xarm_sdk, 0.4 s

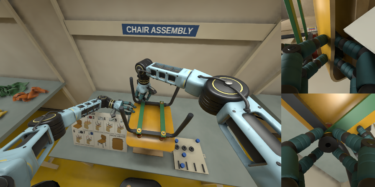R 545 24 1061, 0 0 -100, -72 70 0, 13, tips 19 -15 130, 19 14 130, -19 14 131, -19 -16 131. L 511 87 979, -11 -98 -17, 10 16 -98, 1, tips 19 10 130, 19 -7 130, -19 -6 130, -19 11 130. Base. Camera 137 8 1503, 72 6 -70, 8 -100 0
right.set_servo_cartesian([544.9, 24.2, 1061.0, -180.0, -0.2, -134.1])
right.set_gripper_position(95)
right.move_thumb(19.2, -14.5, 130.4)
right.move_index(18.6, 14.2, 129.8)
right.move_middle(-18.6, 14.3, 130.6)
right.move_ring(-18.6, -15.8, 130.7)
left.set_servo_cartesian([511.3, 87.2, 978.8, -99.9, 4.8, 172.9])
left.set_gripper_position(5)
left.move_thumb(18.7, 9.9, 129.7)
left.move_index(18.6, -6.9, 130.2)
left.move_middle(-18.6, -6.5, 130.4)
left.move_ring(-18.6, 10.8, 130.0)
base.move(0.0, 0.0, 0.0)

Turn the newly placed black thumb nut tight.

right.set_servo_cartesian([545.1, 24.4, 1059.9, -180.1, -0.3, -109.1])
right.set_gripper_position(117)
right.move_thumb(18.1, -16.0, 130.5)
right.move_index(18.6, 15.7, 130.5)
right.move_middle(-18.6, 15.3, 130.6)
right.move_ring(-18.6, -16.8, 130.7)
left.set_servo_cartesian([511.7, 88.4, 978.9, -100.5, 4.8, 172.8])
left.set_gripper_position(0)
left.move_thumb(18.7, -17.0, 111.8)
left.move_index(19.6, 25.1, 109.1)
left.move_middle(-17.6, 26.6, 107.4)
left.move_ring(-17.6, -29.2, 94.0)
base.move(0.1, -0.1, 0.0)
